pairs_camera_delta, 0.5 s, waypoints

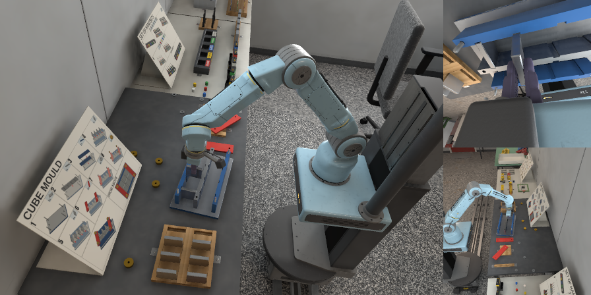R -93 76 1067, -10 69 72, 21 -69 69, 9. Base. Camera 928, 10 -69 -71

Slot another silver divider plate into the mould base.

position x=-1 y=+4 z=+4 grip=-9
